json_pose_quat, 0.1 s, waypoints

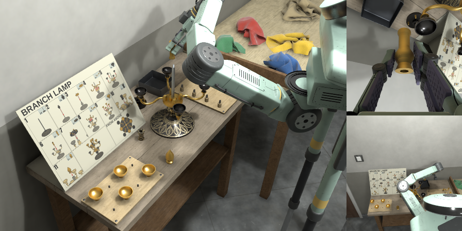R 700 -245 244, 56 12 -82, -21 98 0, 29. Base. Camera 405 1016 981, 17 -75 -64, -97 -24 2
{"arm": {"position": [0.700, -0.245, 0.244], "rotation": [0.298, -0.102, 0.948, 0.031], "gripper": 0.029}, "base": [0.000, 0.000, 0.000]}

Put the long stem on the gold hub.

{"arm": {"position": [0.678, -0.169, 0.296], "rotation": [0.299, -0.091, 0.949, 0.032], "gripper": 0.016}}
